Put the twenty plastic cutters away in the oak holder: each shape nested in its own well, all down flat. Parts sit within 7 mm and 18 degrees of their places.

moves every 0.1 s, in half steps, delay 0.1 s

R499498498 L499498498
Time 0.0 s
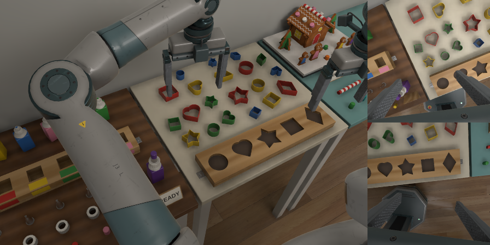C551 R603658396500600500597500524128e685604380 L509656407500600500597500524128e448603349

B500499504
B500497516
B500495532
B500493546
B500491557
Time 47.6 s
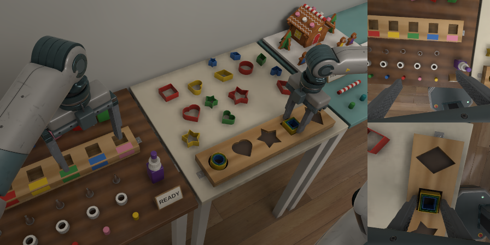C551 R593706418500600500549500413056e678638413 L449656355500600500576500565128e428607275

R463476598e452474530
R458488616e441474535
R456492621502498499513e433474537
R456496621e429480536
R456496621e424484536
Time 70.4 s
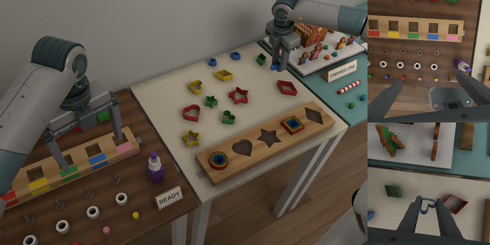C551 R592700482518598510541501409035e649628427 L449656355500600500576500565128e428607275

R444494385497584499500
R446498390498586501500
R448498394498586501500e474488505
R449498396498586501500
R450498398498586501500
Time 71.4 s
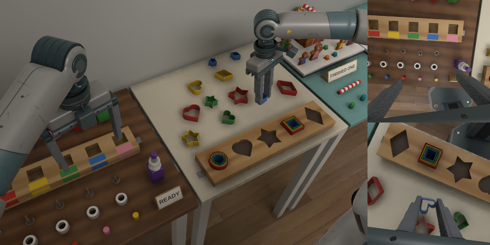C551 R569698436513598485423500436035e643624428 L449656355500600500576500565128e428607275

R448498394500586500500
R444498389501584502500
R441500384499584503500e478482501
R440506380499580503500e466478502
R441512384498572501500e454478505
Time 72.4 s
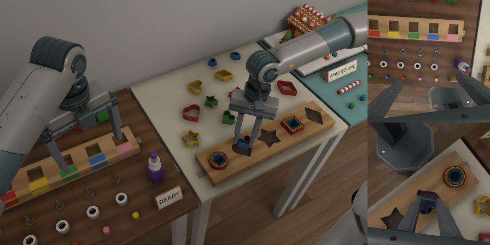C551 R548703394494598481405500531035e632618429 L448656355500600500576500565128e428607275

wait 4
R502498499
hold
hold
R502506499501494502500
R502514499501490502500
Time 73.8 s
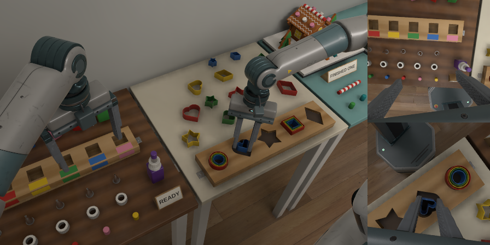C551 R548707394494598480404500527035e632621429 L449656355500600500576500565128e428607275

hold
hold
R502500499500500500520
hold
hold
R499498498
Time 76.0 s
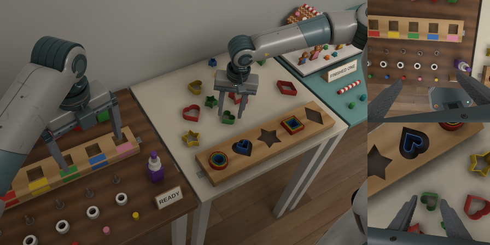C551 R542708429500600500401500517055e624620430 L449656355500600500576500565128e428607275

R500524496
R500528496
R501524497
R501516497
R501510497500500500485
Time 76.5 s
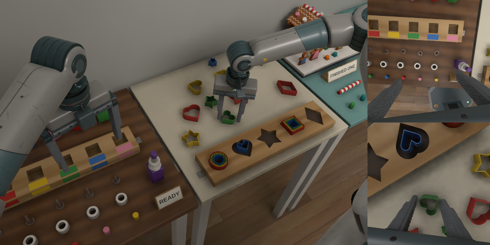C551 R542713428500600500401500517055e624622430 L449656355500600500576500565128e428607275

hold
R499498498
hold
hold
R502496499
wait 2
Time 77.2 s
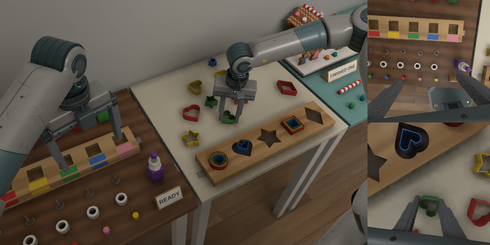C551 R541714428500600500401500517043e623623431 L449656355500600500576500565128e428607275

hold
R501476497
R500454496500496500500e502474495
R505434482500478500500
R509430467500456500500
R514444452500438500500
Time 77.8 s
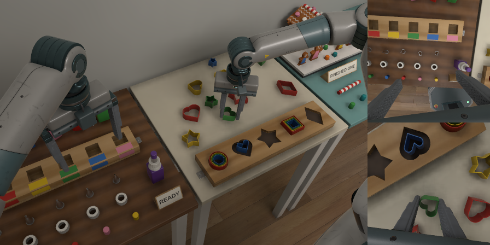C551 R542707427500600500401500513043e625619430 L449656355500600500576500565128e428606275

R514462448500428500500
R517480446500422500500
R516488447500420500500e504498498
R516494447499420498500e502498499
R516496447499420498500e497498499
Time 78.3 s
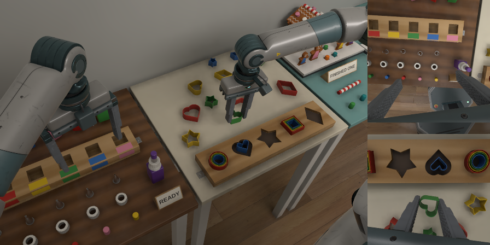C551 R545699417500600500408500460043e628616429 L449656355500600500576500565128e428607275

R515498445500420500500
R515498445500422500500
R517500440500424500500
R519500439499428498500
R516502442499448498500
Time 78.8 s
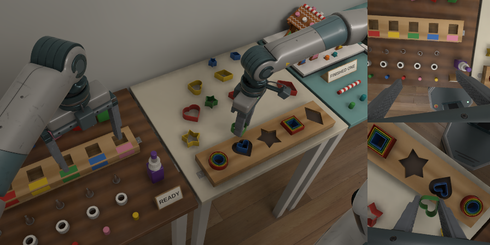C551 R548699405500600501448501414043e628617429 L449656355500600500576500565128e428607275

R514502452500468500500e491496500
R508502470
R504500485498496501500
hold
hold
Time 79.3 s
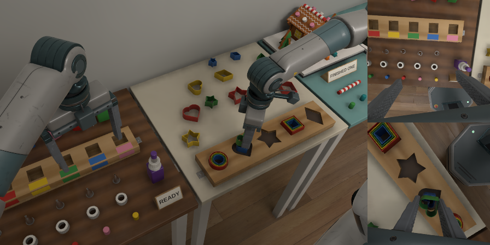C551 R551700396500600501472501404043e627616429 L449656355500600500576500565128e428607275

R502506499
R502516499500498500500
R504526498
R502532499
R501532497
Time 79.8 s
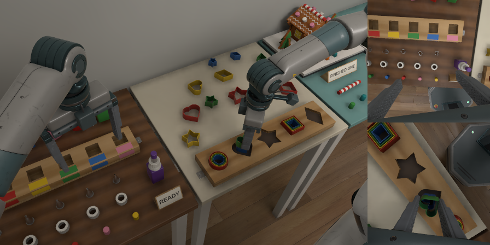C551 R551702396500600500472500404043e627618429 L449656355500600500576500565128e428607275

R499528498
R501520497
R501512497
hold
hold
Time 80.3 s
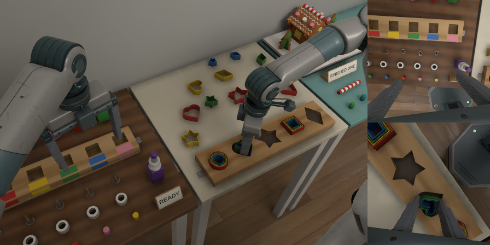C551 R551708396500600500472500404043e626621430 L449656355500600500576500565128e428607275

R502500499
hold
hold
R499498498500500500510
hold
hold
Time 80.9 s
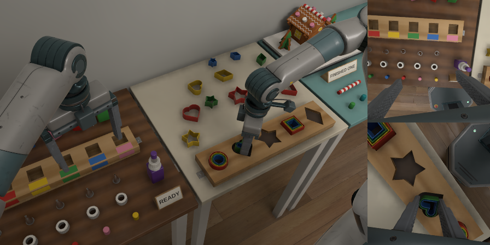C551 R551709396500600500472500404053e626622430 L449656355500600500576500565128e428607275

hold
R502494499
R502478499
R500460509
R492454545502502505500e525482493
R486462585504502509500e539494494
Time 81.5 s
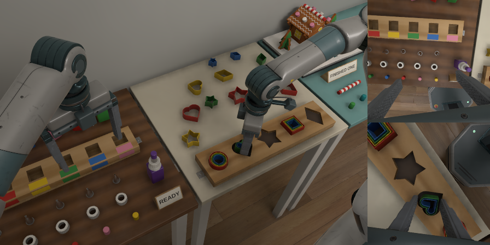C551 R551706397500600500472500404053e627620430 L449656355500600500576500565128e428607275

R482476616504504514500e546510495
R480488627505504515493e547518497
R480494632506504519500
R480496632508504518500
R478498632509504520500
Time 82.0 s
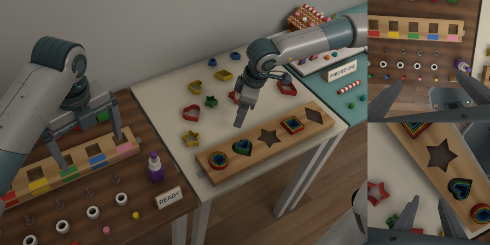C551 R547701420490600502470499405046e637622429 L449656355500600500576500565128e428607275

R478498632510504522500
R478498632510504522500e518524501
R478498631510506522500e505518502
R478498631510506522500
R476498631511506524500
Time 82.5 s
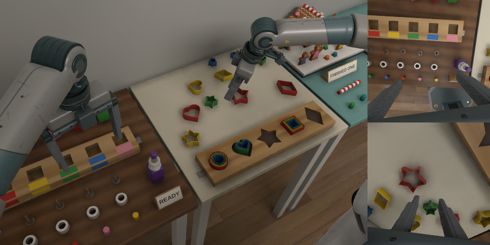C551 R542700450475597508467499406046e642627429 L449656355500600500576500565128e428607275

R476498631510504522500
R476498631510504522500
R478498631511504519500
R478500631510506517500
R477508624509504516500e444526512
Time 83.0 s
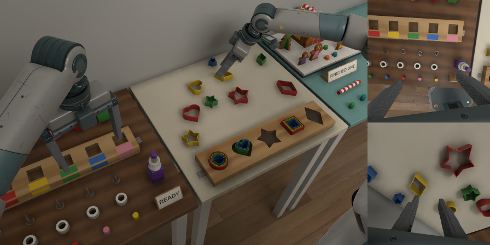C551 R536701479461591515464499407046e639633430 L449656355500600500576500565128e428607275

R478518613507504515500
R483526584507502510500
R489528549505502506500
R493518519
R498508505
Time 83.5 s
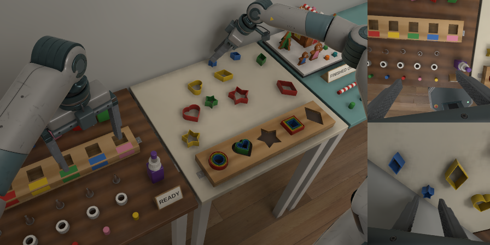C551 R532705502453586519462499407046e628639432 L449656356500600500576500565128e428607275

hold
hold
R498498496
hold
hold
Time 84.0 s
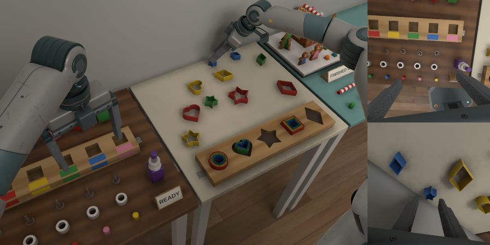C551 R532706503452586520462500408046e628640432 L449656355500600500576500565128e428607275

R500496496
R498496495
hold
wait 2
R501510497
R503522497500502500500
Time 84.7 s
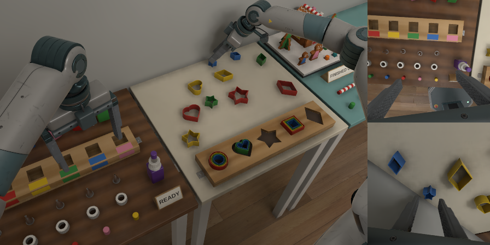C551 R532706503452586520462500408046e628640432 L449656355500600500576500565128e428607275

R503528497
R501524497
R501514497
R501508497500500500484
R500500496
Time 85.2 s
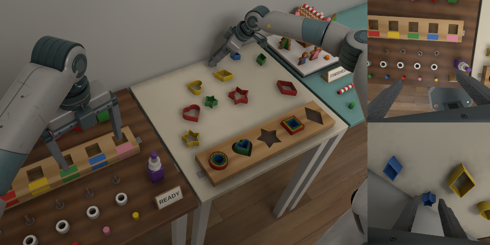C551 R532711503453586520461500408046e628642433 L449656355500600500576500565128e428607275

hold
hold
hold
R499478498
R502456495
R510430474500492500500
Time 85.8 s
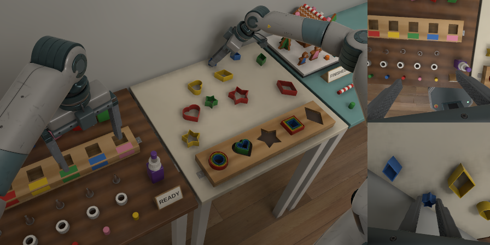C551 R532710502453586520461500408033e628642433 L449656356500600500576500565128e428607275

R522420446500484500500
R534434415500474500500
R542456393500466500500e583482480
R546480383500460500500
R547494380498458501500
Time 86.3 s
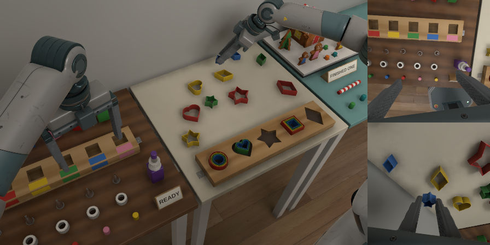C551 R538697488450586513476501403033e640636430 L449656355500600500576500565128e428607275

R545498381497456499500
R543498386497454499500
R542498389497454499500
R542498393498454501500
R540500394498454501500
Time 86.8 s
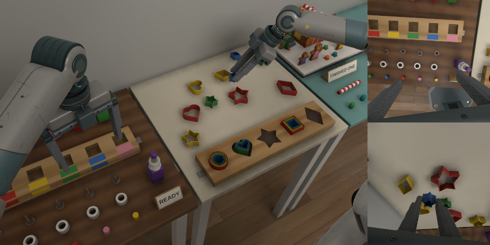C551 R548697463449586496509501400033e657638425 L449656355500600500576500565128e428607275

R540500394497454499500e535506484
R540498394499454498500e534500483
R541498392499454498500 Le501500502
R544500388497456499500
R545498385497456499500
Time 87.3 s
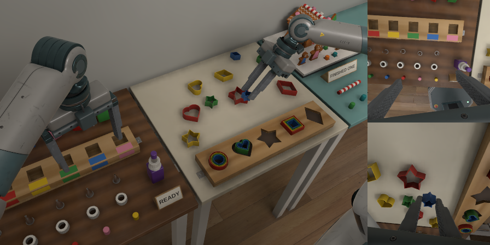C551 R558697440453586479542501409033e666639421 L449656355500600500576500565128e428607275

R548500382498456501500
R546500378500456500500
R547506380497460499500
R544514388497466499500
R532522415497478499500
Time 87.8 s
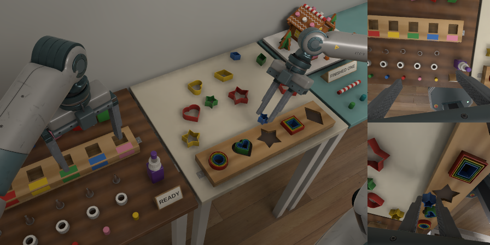C551 R568698415462586465568500427033e675641416 L449656355500600500576500565128e428606275

R520524447500488500500
R508518474
R504508489500498500500
hold
hold
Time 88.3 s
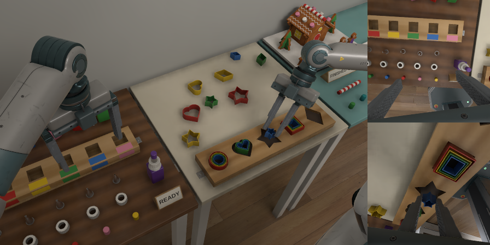C551 R572702406465586462574500433033e678643413 L449656355500600500576500565128e428606275

hold
hold
hold
R500500500
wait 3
R500506496
R500512496500502500500
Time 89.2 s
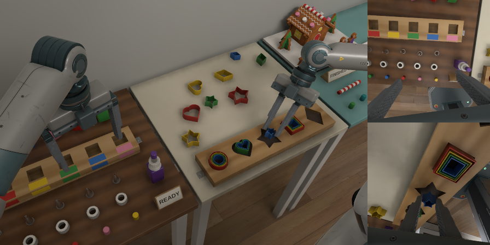C551 R572702406465586462574500432033e678643413 L449656355500600500576500565128e428606275

R500518496
R499518498
R499514498
R499510498
hold
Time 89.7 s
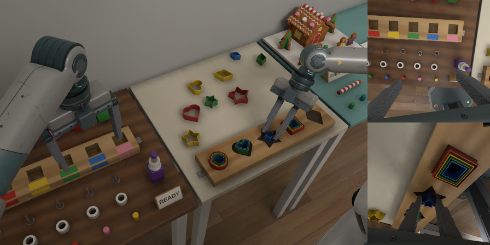C551 R572706406465586462573500432033e678644413 L449656355500600500576500565128e428606275

hold
hold
R501498497500500500510
hold
hold
hold
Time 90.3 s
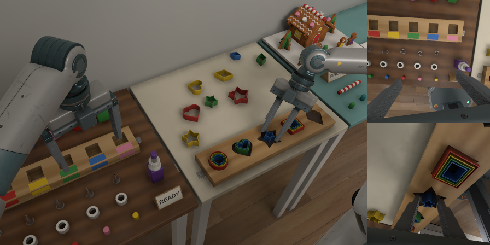C551 R572707406465586462573500432043e678644413 L449656355500600500576500565128e428606275

R499488498
R497472499
R482462514503500497500
R456466539509500491500e441478540
R430476564516502486500e407470557
R416488577520502482500e386462562
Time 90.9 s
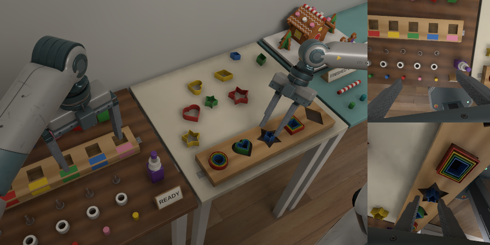C551 R569702409466587463573500432043e675642416 L449656355500600500576500565128e428606275

R415494580521502479513
R415494580523502479500
R415496580525504478500
R415498580527504477500
R415500580527504477500e357468529
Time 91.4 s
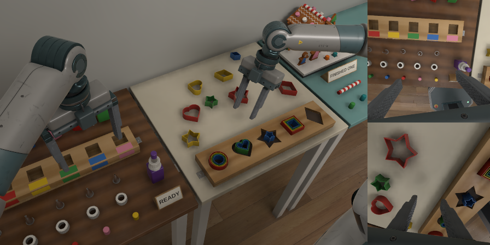C551 R550700427480595478572499431056e648635428 L449656355500600500576500565128e428606275

R415500580527502477500e358468520
R418508576523502479500e361476512
R425522571520502482500e369490506
R440532558516502486500
R463536539
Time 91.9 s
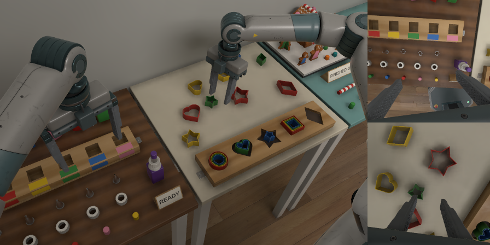C551 R532702444497600495571499429056e618629432 L448656355500600500576500565128e428606275

R484530518505500498500
hold
hold
hold
hold
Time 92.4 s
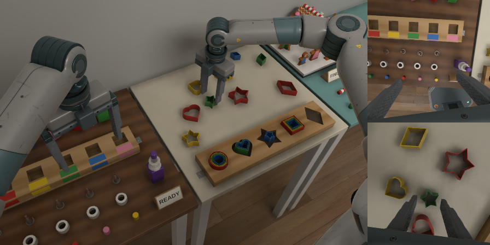C551 R527708449500600500570500429056e610630432 L449656355500600500576500565128e428606275

R502512499
R503524501
R503530501500498500500
R502524499
R501516497
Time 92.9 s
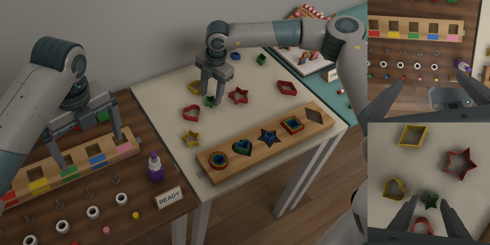C551 R527711449500600500571500429056e610632432 L448656355500600500576500565128e428606275

R501508497500500500485
hold
hold
hold
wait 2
R501478497
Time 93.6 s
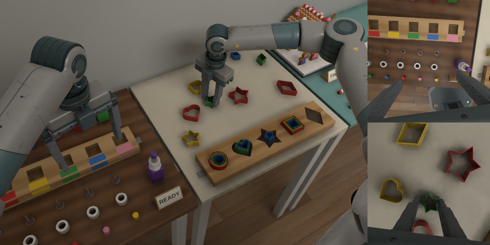C551 R527713449500600500571500430044e610634432 L449656355500600500576500565128e428606275

R505458496
R516432482502504499500
R535422465502506499500
R556434444500510500500
R574456430498514501500e576476494
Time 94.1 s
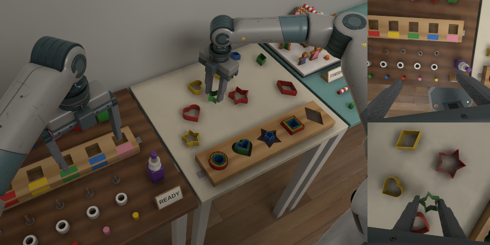C551 R530702446500600501569500428044e613629432 L448656355500600500576500565128e428606275

R584480418498518501500e584486493
R587492415500518500500e584492491
R586498413499520498500e581500490
R586500413497520499500e578502487
R588500412497520499500
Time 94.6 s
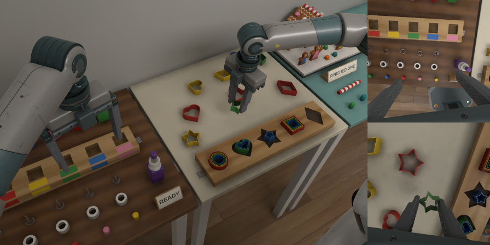C551 R549699428500600501559501419044e632625430 L449656355500600500576500565128e428606275

R588500412497518499500
R584500414497516499500
R578500421497514499500
R563502436
R546504455e532504488
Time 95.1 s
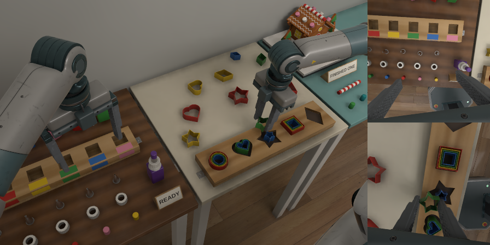C551 R567699411499600500548501412044e650627426 L449656355500600500576500565128e428606275

R523504474499502498500
hold
R502498495
hold
hold
R501506497
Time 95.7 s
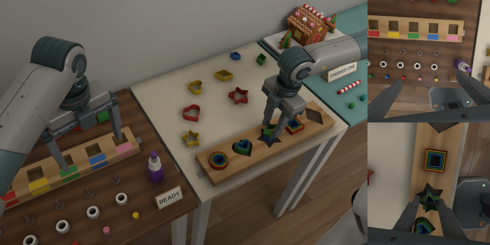C551 R571700406500600500547500412044e654628425 L449656355500600500576500565128e428606275

R501516497498498501500
R501526497
R500532500
R499532498
R501528497
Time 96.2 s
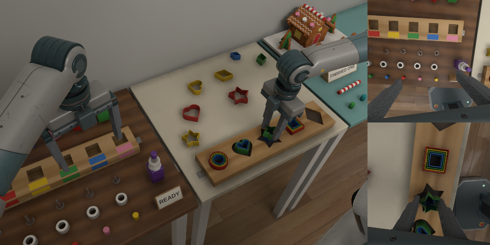C551 R571704406500600499548499412044e654630425 L449656355500600500576500565128e428606275

R501520497
R501512497
R499506498
hold
hold
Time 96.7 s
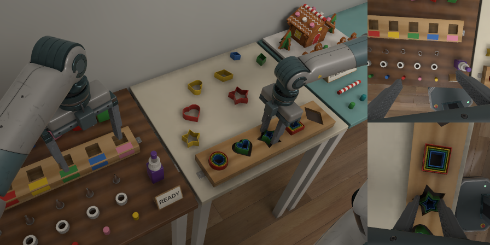C551 R571708406500600499548499412044e654632425 L449656355500600500576500565128e428606275

R499498498502500499510
hold
R501498497
hold
R501494497
